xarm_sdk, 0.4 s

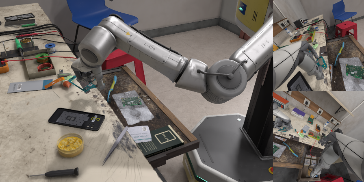R 594 -58 1030, 0 0 -100, 100 0 0, 104, tips 9 -10 133, 25 112 135, 7 113 135, -11 113 131. L 736 209 818, -18 -16 -97, -62 78 -1, 19, tips 16 -26 122, 17 -76 124, 7 -47 73, -11 -45 65. Camera 707 1019 1323, -12 -82 -55, -99 13 1
right.set_servo_cartesian([594.2, -58.3, 1029.7, -179.9, 0.1, 90.0])
right.set_gripper_position(850)
right.move_thumb(8.8, -9.9, 133.1)
right.move_index(24.9, 112.2, 134.9)
right.move_middle(6.5, 112.7, 135.4)
right.move_ring(-11.4, 113.1, 131.4)
left.set_servo_cartesian([735.7, 209.5, 818.0, -179.2, -13.6, -141.7])
left.set_gripper_position(157)
left.move_thumb(15.6, -25.9, 122.3)
left.move_index(17.4, -75.5, 123.6)
left.move_middle(7.1, -47.1, 73.1)
left.move_ring(-10.6, -44.5, 65.0)

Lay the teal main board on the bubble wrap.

right.set_servo_cartesian([594.4, -58.5, 1029.5, -179.9, 0.1, 90.0])
left.set_servo_cartesian([658.9, 218.4, 794.7, -178.6, -11.2, -158.3])
left.set_gripper_position(37)
left.move_thumb(15.6, -29.9, 121.4)
left.move_index(18.1, -70.7, 122.0)
left.move_middle(7.1, -47.1, 72.2)
left.move_ring(-10.5, -45.5, 64.0)
